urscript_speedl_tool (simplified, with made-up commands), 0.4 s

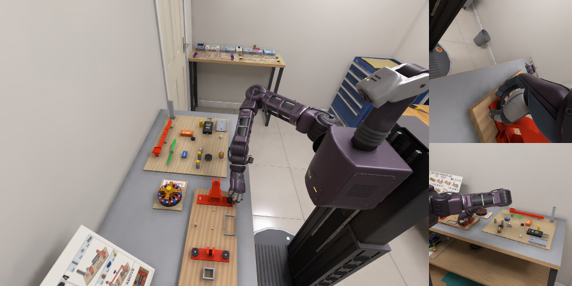R 110 719 474, -30 95 -9, 27 0 -96, 27, tips 14 21 104, 20 60 105, 6 62 106, -8 34 55, -18 33 50. Base. Camera 1614, 3 66 75, 100 -4 0

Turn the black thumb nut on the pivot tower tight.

speedl(in_tool([-0.060, 0.029, 0.020, 0.00, 0.00, 0.00]), a=5)
rq_move(168)
set_thumb([-0.002, -0.005, 0.003])
set_index([0.000, 0.000, 0.000])
set_middle([-0.001, -0.005, 0.000])
set_ring([0.000, 0.000, 0.000])
set_little([0.000, 0.000, 0.000])
set_base([0.000, 0.000, 0.000])
